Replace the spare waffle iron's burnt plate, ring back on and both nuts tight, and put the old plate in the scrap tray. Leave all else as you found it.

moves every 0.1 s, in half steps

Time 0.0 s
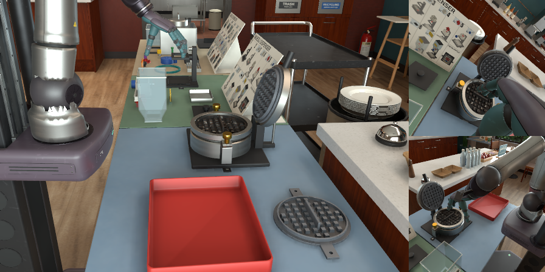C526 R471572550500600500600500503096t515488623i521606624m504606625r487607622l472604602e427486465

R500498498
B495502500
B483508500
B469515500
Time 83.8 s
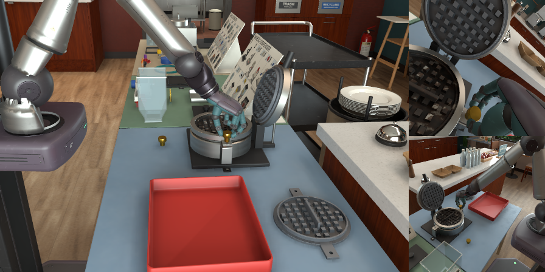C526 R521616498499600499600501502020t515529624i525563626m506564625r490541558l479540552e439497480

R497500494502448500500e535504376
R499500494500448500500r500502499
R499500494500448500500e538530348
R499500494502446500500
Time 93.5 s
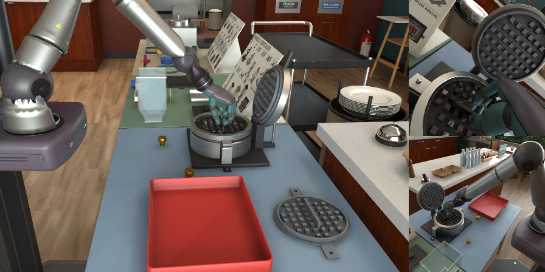C526 R518620526502600501599497512004t515537625i524555626m506556625r490540566l479539560e430505509

Rt507544472i495479488m498479487l501500497
R500494498t508547467i495476486m498477485r500500497
R500478498t508546468i494476487m498477485r500500497l501501497
R500460498
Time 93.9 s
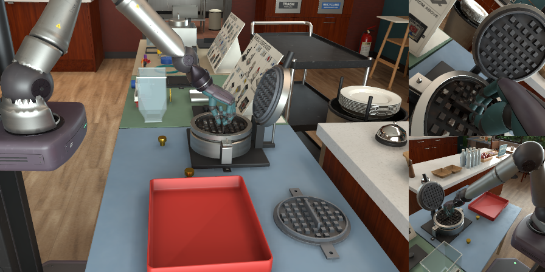C526 R518620526502600500599498512000t515540624i523555625m506555625r490540563l479539557e429505508

R500442498r500500497l500500498
R498434496m498476485r500500497l500500498
R497430486500502500500
R495436468500506500500r499501497l500501498
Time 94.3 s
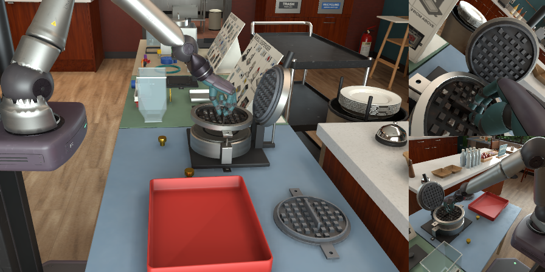C526 R518610526502600500599498512000t516541623i525555625m506555625r491540559l479540554e425501505

R490454431500514498500
R482476393502522498500
R480488365502528498500t507545469r500501499l500501499
R478492353502532498500
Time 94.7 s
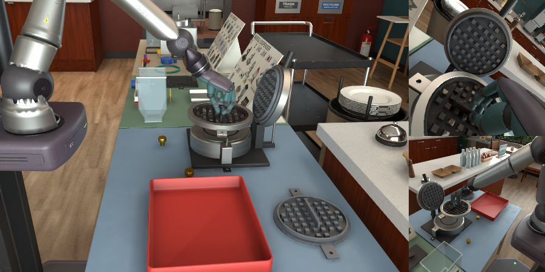C526 R516605513503600501600497503000t516541623i525555625m506555625r490541557l478541552e420496500

R478494349500532498500
R476496350500532498500r500501499l500501499
R476496350500532498500
R476494350500532498500
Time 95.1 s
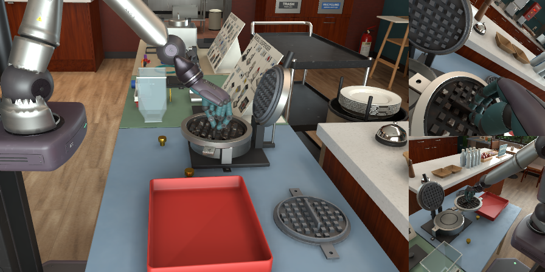C526 R513605484505600500598496481000t515541623i525555625m506555625r490542556l478542551e420493493

R476494350498532498500
R476494350498532498500
R476496350498532498500
R478496349500534498500
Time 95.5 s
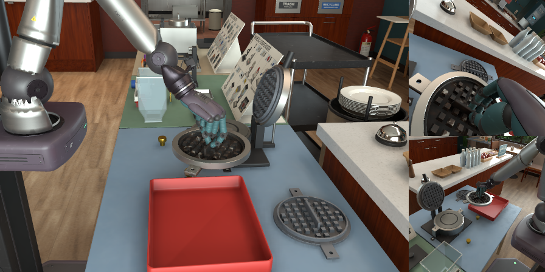C526 R509605457506600499592494462000t515540623i525555625m506555625r490542556l478542551e422491486

R478504349500534498500
R477518358500534498500
R482550387500526498500i493475486m498476484r500501500
R487580423
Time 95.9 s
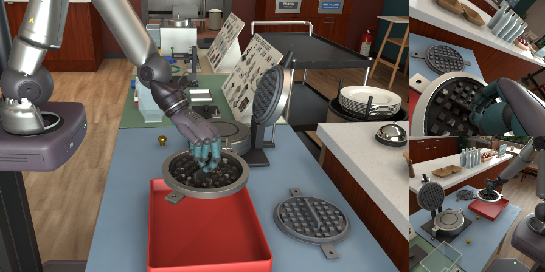C526 R506609433506600498583494445000t515541623i525555625m506555625r490543556l478542551e430492477

R492588461500506500500
R494572482
R496540496
hold
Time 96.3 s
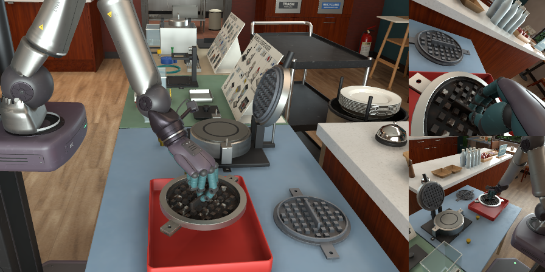C526 R505623428506600498582494442000t515540624i524555625m506555625r490543556l478542551e443497470

hold
hold
hold
hold
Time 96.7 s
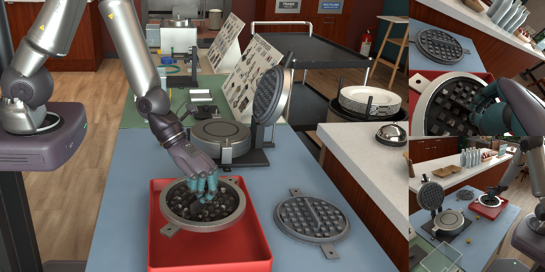C526 R505624428506600498582494442000t515540624i524555625m506555625r490543556l478542551e444498470

R500494500
hold
hold
hold
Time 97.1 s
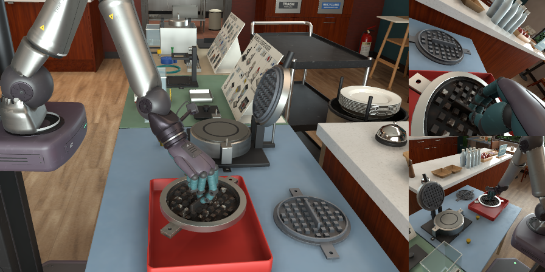C526 R505624428506600498582494442000t515540624i524555625m506555625r490543556l478542551e444498470

R496508500498500498500
R494524501496500498500
R494540501
R496546500
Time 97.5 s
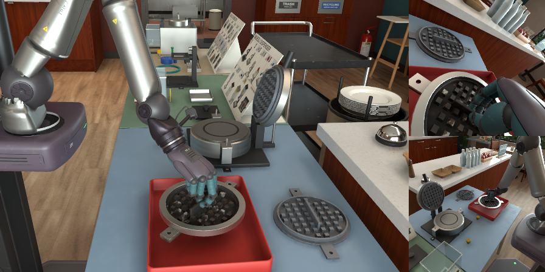C526 R505628428507600496582492443000t515540624i524555625m506555625r490543556l478542551e448501471

R496540498
R498534498t505536480i495480490m498481489
R498524498t501513495i498493497m499493497
R498516500t500499500i501501500m500501500
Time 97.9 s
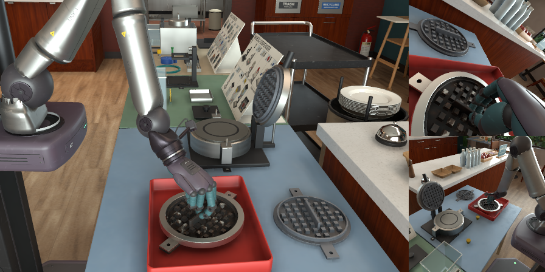C526 R505635428507600496582492443001t515540624i523555625m507555625r490543556l478542551e455506470

R498506500t500497500i502503500m500503500
Rt500496500i501505500m500505500
R498502500t500490500i500510500m500510500r500498504l501498503
Ri499508500m500508500r500499503l501497504
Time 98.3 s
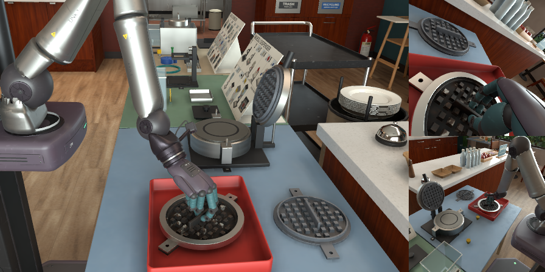C526 R505636428507600496581492443009t515536624i525560625m506559625r490543556l478542551e456506470

Rt500491500i499504500r500498507l500499504
Rt499492501m500501500r500500504l500499502
Rt499493501r500500504l500500502
R496498500r500500502
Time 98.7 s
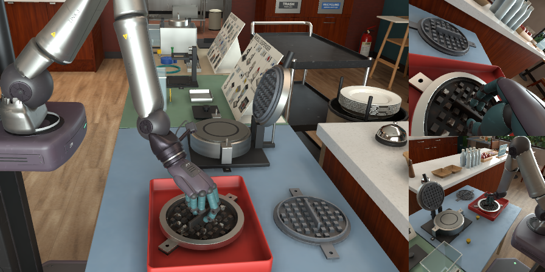C526 R505636428507600496581492443023t515528624i524565625m506566625r490541563l478540556e456506470

R496478500r500500502l500500502
R500452500500496500500
R518426502500484502500t500501500r500499502l500500502
R542416502500472502500t500504500
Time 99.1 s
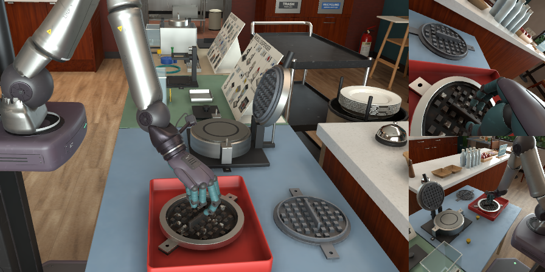C526 R506630428507600496583492445027t515524624i524565625m506566625r490541565l478540558e450501469

R583436504500464502500
R615464505500464502500l501499501
R637488509500464502500
R644496511502464502500
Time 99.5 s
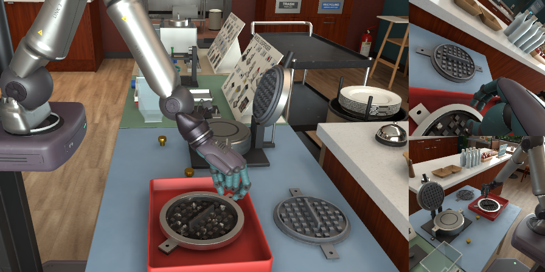C526 R524622430505600497593494464023t515528624i524565625m506566625r490540566l479539559e448500458

R644496511502464502500
R641496509502464500500
R642496511502464500500
R642500511502464500500
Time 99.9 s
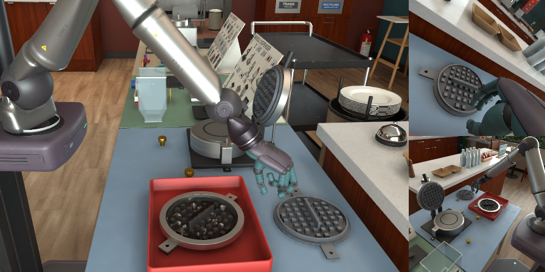C526 R549622432504600499599496486023t515528624i524565625m506566625r490540566l479539559e456510441

R636508512500464500500
R621520509500464500500
R583534506500470500500
R544544502502478500500
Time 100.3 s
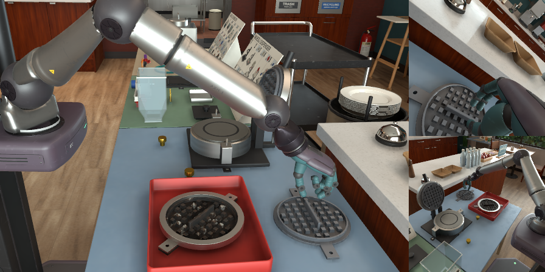C526 R569624434503600499600497505023t515528624i524565625m506566625r490540566l479539559e466528428

R514534501
R502518502
hold
hold
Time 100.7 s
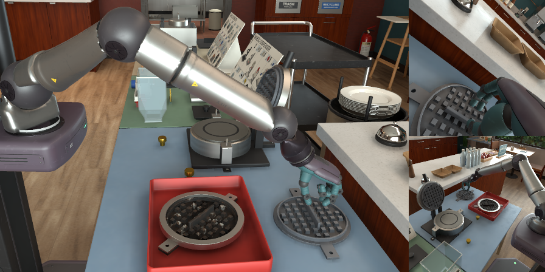C526 R573629434503600500599497512023t515528624i524565625m506566625r490540566l479539559e468534424

hold
hold
R498500502
R496500504500498500500
hold
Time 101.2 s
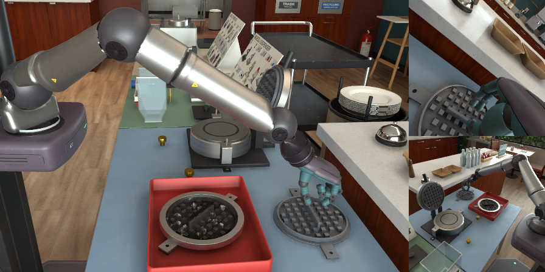C526 R573629434503600500599497513023t515528624i524565625m506566625r490540566l479539559e468534424

hold
hold
R496512500
R496526500
R496534498
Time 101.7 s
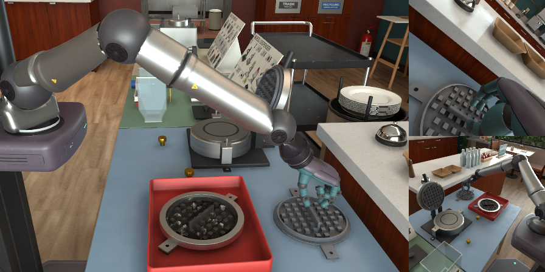C526 R572631435503600500599497513023t515528624i524565625m506566625r490540566l479539559e468535424

R498530498500502500500t500505500i500496500m500495500
R498524498
R496522500t500505500i500495500m500495500
Rt500504500i500495500m500495500
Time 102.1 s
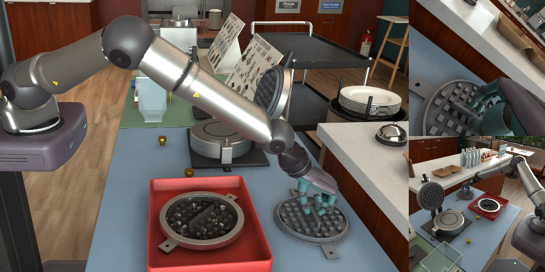C526 R572636434502600500599498512014t515533624i524561625m506561625r490540566l479539559e469537424

Rt500504500i500495500m500495500
Rt500504500i500495500m500495500
Rt500505500i500495500m500495500
Rt500505500i500495500m500499500
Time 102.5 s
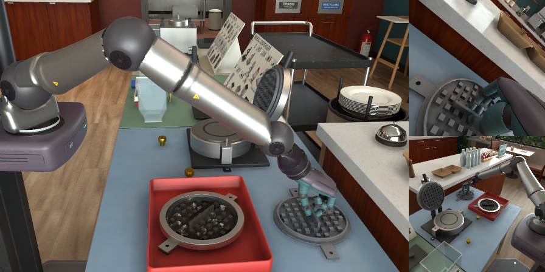C526 R572637434503600500599497512005t515537625i524556626m507556626r490540566l479539559e469538424

Rt501509497i499495498m499495497
R498500500t504528487i496486494m499486492r500500498l500501498
Rt507543473i494478488m498478486r500500497
Rt508546468i494475486m497476485l501500497
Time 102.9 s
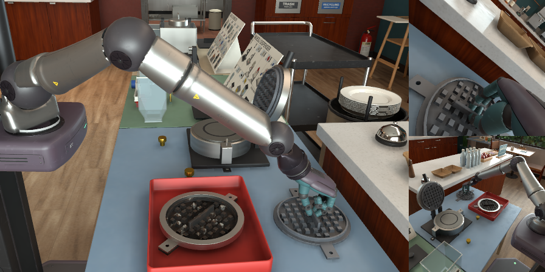C526 R572637434502600500599498512000t515540624i524555625m508555625r490540564l479540558e470538424

Rt508546468i494474486m496475485r500500497l501500498
Rm497475484r500500497l501500498
Rl500500498
R500496498r500500497l500500498
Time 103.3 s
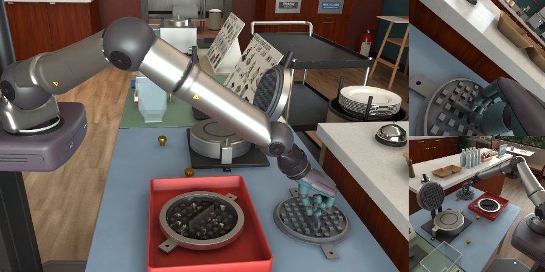C526 R572637435503600500599497512000t515540624i524554625m506554625r491540561l479540555e469538424

hold
Rr500500497l500501498
hold
hold
R498472500r499501499l500501499
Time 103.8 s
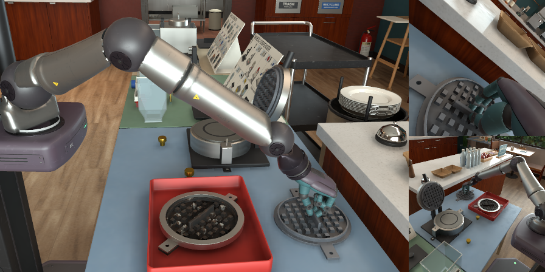C526 R572637434503600500599497512000t515540624i524554625m506555625r491540558l479540552e469538424

R498442500
R500400502
R494370505r500501499l500501499
R474368519
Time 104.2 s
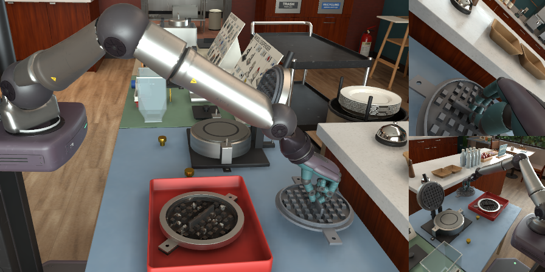C526 R572624434503600500599497512000t515540624i524555625m506555625r490541557l478542552e466530425

R447386537500500498500
R413428562r500502499
R393464576
R379488583502500500500
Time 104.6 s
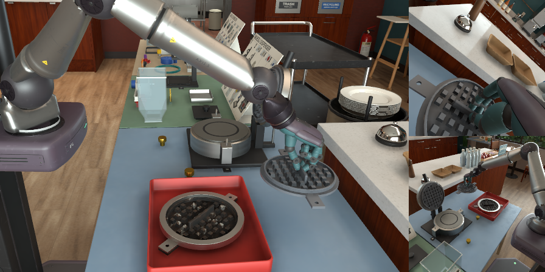C526 R562610441504600500599496512000t515540624i524555625m506555625r490542556l478542551e455513431

R375496586
R375496586
R378496590500500500500
R387496599
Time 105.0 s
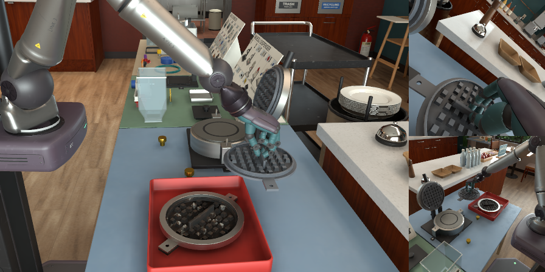C526 R538610458504600501599496512000t515540624i524555625m506555625r490543556l478542551e444500442

R399496608
R424496615500500500500
R447496617
R467496620502500498500
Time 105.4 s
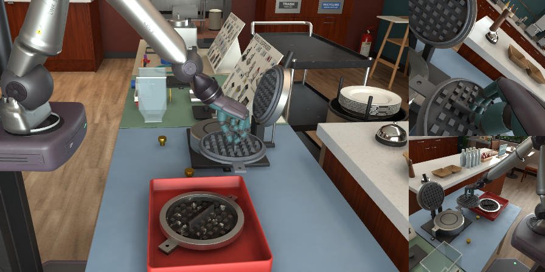C526 R523610478505600501599495512000t515540624i524555625m506555625r490543556l478542551e436493463

R479496622
R488494628
R489494638
R489494644
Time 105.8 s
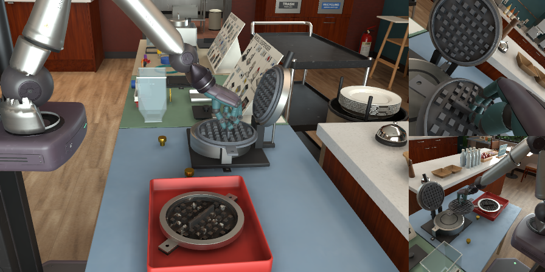C526 R521610497505600502599494511000t515540624i524555625m506555625r490543556l478542551e432494484

R487494644500498498500
R488498632
R489506599
R494510563t507545469i494474485
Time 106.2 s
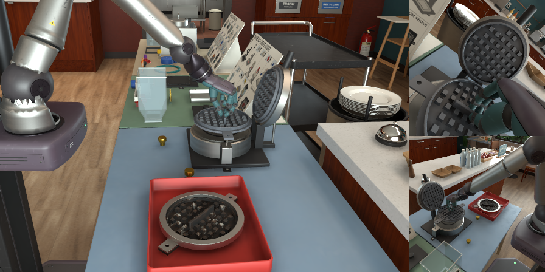C526 R519610521506600501599494512000t515540624i524555625m506555625r490543556l478542551e426499502

R497508528
hold
hold
hold
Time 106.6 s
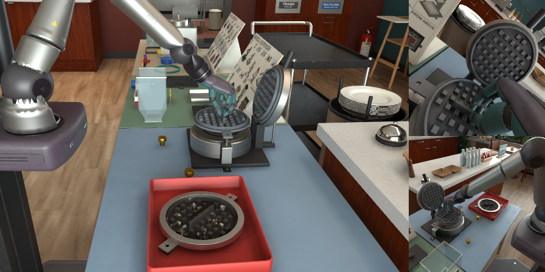C526 R518612527506600501599494512000t515540624i524554625m506555625r490543556l478542551e426501506

hold
hold
hold
R498494496
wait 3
R498496498
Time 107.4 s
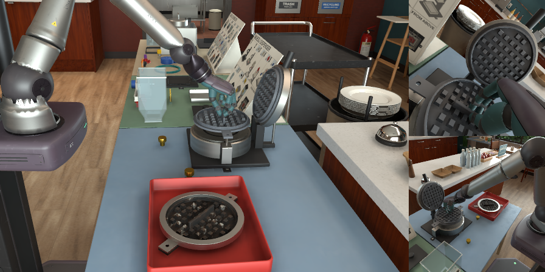C526 R518612527506600501599494512000t515540624i524554625m506555625r490543556l478542551e426501506

R496500498500500498500
R496504498
R496506498
R496508496
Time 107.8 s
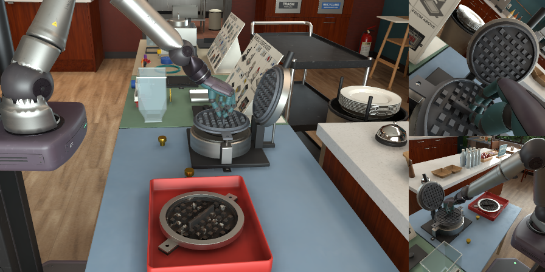C526 R518614527507600501599493512000t515540624i524554625m506555625r490543556l478542551e426502507

R498508496
R498508498
R498508498
R498508498
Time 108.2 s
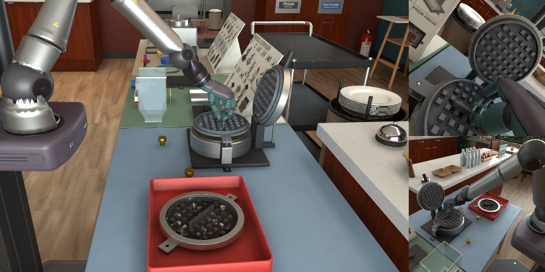C526 R518616527507600501599493512000t515540624i524554625m506555625r490543556l478542551e427503508

R498508498
R498508498
R498508498
R498506498
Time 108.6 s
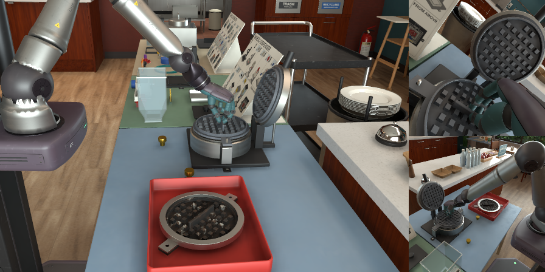C526 R518618527507600501599493512000t515540624i524554625m506555625r490543556l478542551e428504509

R500506498
R500506498
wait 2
Rt506542474i494476488m498477487
R498502498t502521491i498489495m499489495
Rt500499500i500501500m500501500
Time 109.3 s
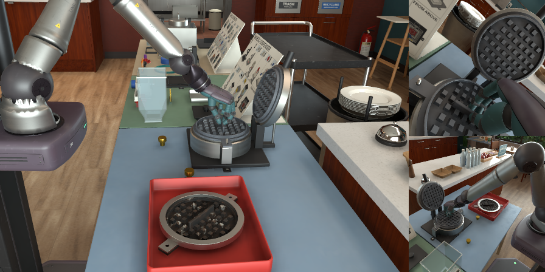C526 R518619527507600501599493512000t515540624i524555625m506555626r490543556l478542551e428505510

R496502498t500498500i499503500m500502500
Rt500496500i500504500m500504500
Rt500490500i500511500m500510500r500499502l500499501
Rt500488500m500511499r500498506l501498505
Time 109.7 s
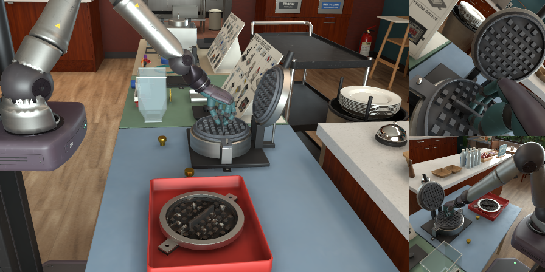C526 R518620527507600501599493512009t515536624i524560625m506560626r490543556l478542551e428505510

Rt500487501i500506500m500507500r500499505l500499503
Rt500490501m500501500r500499503l501498505
R498492496500502500500t500492501m500499500r500500502l500499504
R495474492500504498500r500500502
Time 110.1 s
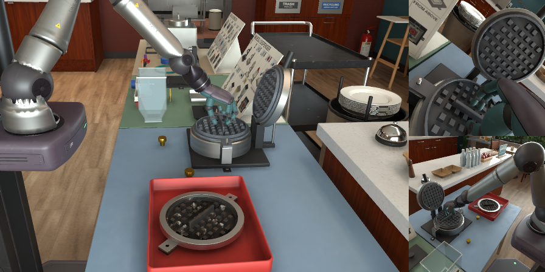C526 R518619527507600501599493512027t515525624i524566626m506566625r490541562l479539557e428505510

R490460475502510496500t500497500r500500502
R474466440501516494500t500504500r500500502l500500501
R461482403501522494500t500506500r500500502
R451494380499524494500r500500502l501500501
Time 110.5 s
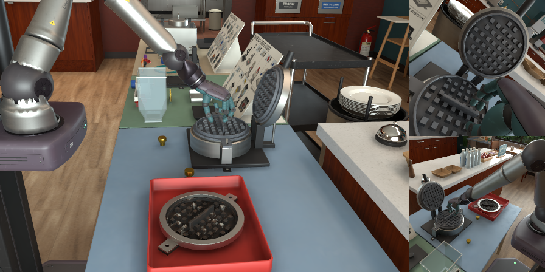C526 R514614518510600501599490504026t515525624i524566626m506566625r490541564l478539559e422502509

R448498372499526492500
R446498370499526492500r500499501
R446500370497528492500
R446500368497528494500
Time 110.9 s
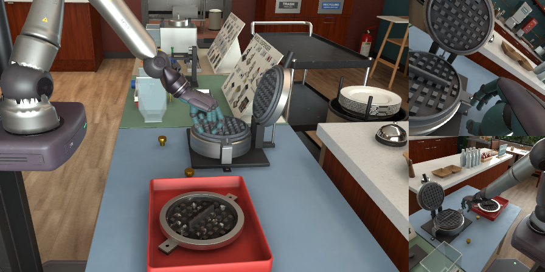C526 R506614495514599499598486488024t515528624i524566625m506566625r490540566l479539559e416499508

R446500370497526494500
R448498368497526492500
R448500368497528492500
R446500368497528492500
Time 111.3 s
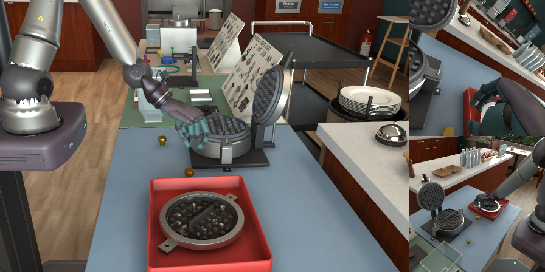C526 R497614472518598495594481472024t515528624i524566626m506566625r490540566l479539559e416498505

R446504370497528494500
R448512372495528494500
R453532384495530492500
R461560409495530492500e614576542
